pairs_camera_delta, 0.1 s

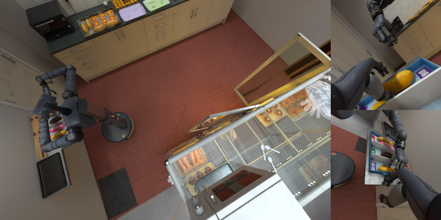R -1329 -175 1423, 3 29 96, -4 96 -29, 28, tips 15 25 124, 24 66 125, 6 70 125, -10 40 66, -21 39 59. L -1368 -12 1436, -20 -13 97, 37 91 19, 50, tips 13 -6 124, 21 -71 125, 4 -71 125, -10 -40 66, -22 -39 60. Base. Camera 1388, -2 -29 -96

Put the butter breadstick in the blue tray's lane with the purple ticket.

R: position x=+0 y=+0 z=+0 grip=-2 thumb thumb_x=+0 thumb_y=+1 thumb_z=+0 index index_x=+0 index_y=+0 index_z=-1 middle middle_x=+0 middle_y=-2 middle_z=-1 ring ring_x=+0 ring_y=+0 ring_z=+1 little little_x=+0 little_y=+0 little_z=+1 | L: position x=+0 y=+2 z=+7 grip=+1 thumb thumb_x=+0 thumb_y=+0 thumb_z=+0 index index_x=+0 index_y=+0 index_z=+0 middle middle_x=+0 middle_y=-1 middle_z=+0 ring ring_x=+0 ring_y=+0 ring_z=+0 little little_x=+0 little_y=+0 little_z=+0
